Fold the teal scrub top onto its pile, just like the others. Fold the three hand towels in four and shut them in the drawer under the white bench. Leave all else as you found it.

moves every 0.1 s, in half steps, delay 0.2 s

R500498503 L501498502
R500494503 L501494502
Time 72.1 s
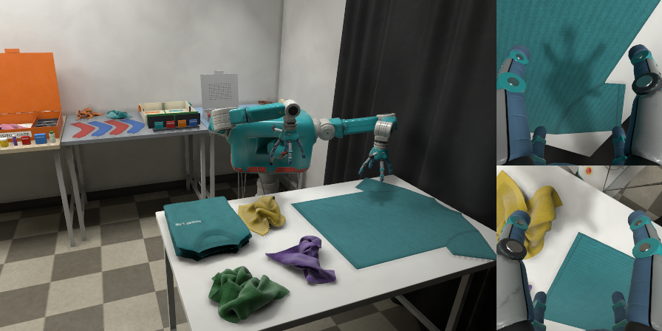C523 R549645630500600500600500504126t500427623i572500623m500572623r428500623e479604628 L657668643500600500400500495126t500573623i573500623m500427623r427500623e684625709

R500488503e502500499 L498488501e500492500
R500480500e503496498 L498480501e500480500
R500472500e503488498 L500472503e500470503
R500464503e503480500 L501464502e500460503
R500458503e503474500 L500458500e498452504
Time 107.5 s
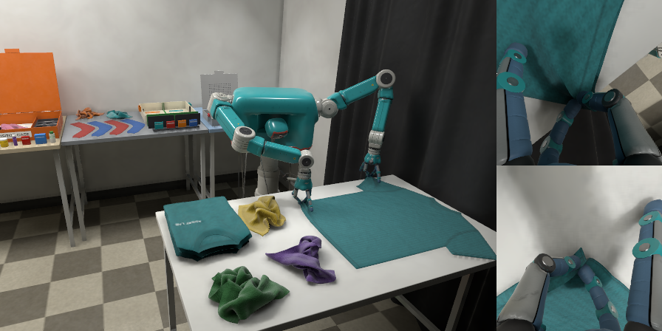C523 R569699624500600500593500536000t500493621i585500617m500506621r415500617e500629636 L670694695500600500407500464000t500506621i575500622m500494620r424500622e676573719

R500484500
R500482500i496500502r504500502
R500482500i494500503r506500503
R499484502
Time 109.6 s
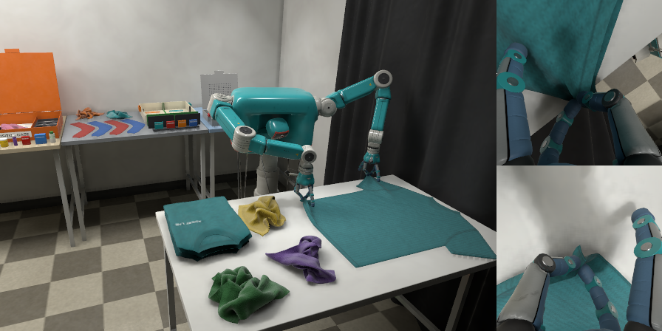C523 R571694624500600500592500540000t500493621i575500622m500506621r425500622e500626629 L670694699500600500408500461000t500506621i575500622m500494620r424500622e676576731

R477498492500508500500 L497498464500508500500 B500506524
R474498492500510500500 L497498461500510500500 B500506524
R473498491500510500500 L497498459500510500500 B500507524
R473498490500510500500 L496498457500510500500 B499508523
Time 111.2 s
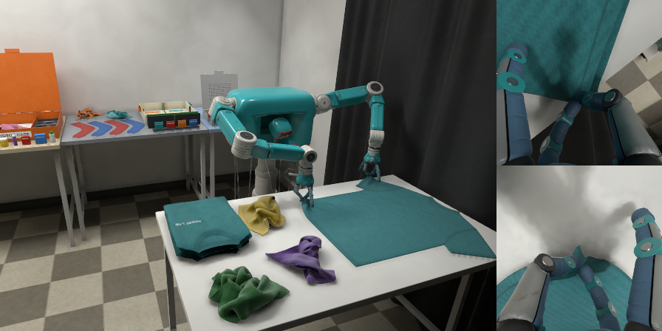C523 R570694624500600500592500538000t500493621i575500622m500506621r425500622e500626611 L670694696500600500407500462000t500506621i575500622m500494620r424500622e676596753

R493496499500502500500 L499496492
R494496500500502500500 L500498494
L500498494
R497498500
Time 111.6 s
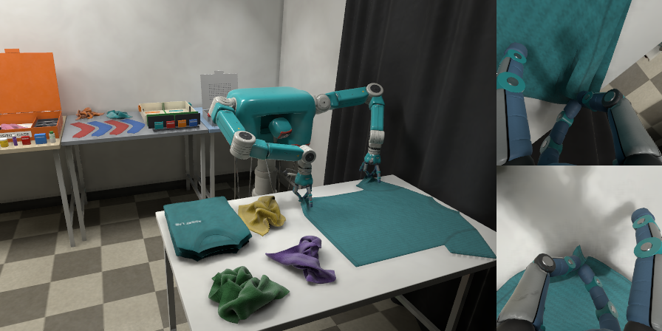C523 R569694623500600500593500537000t500493621i575500622m500506621r425500622e499626610 L670694695500600500407500464000t500506621i575500622m500494620r424500622e676598753

L498498499
hold
L500498500500502500500
R500498500
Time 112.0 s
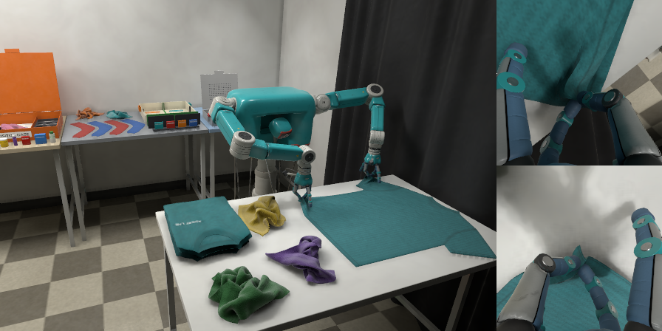C523 R569694623500600500593500537000t500493621i575500622m500506621r425500622e499626610 L670694694500600500407500463000t500506621i575500622m500494620r424500622e676599753

hold
B500500500
hold
R496496505 L496496505
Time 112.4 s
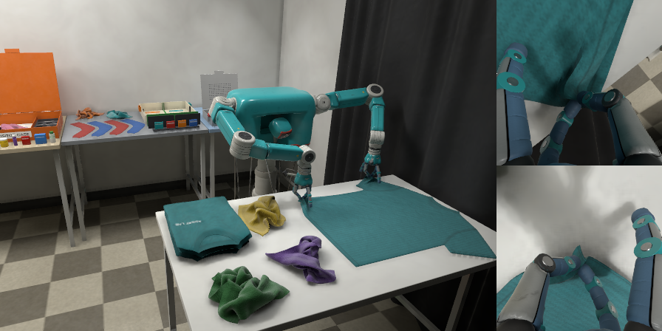C523 R569694623500600500593500537000t500493621i575500622m500506621r425500622e499626610 L670694694500600500407500464000t500506621i575500622m500494620r424500622e676599753

R492496506 L492496506
R486496509 L486496509
R481496513 L483494514
R477494517 L479494518
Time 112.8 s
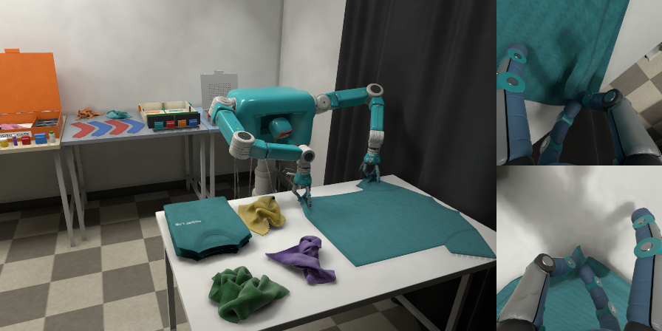C523 R567694624500600500593500537000t500493621i575500622m500506621r425500622e498626610 L669694695500600500407500464000t500506621i575500622m500494620r424500622e676598753

R474494520 L473492522
R473494519 L473492522
R474494520 L473492522500498500500
R474492520 L473494522
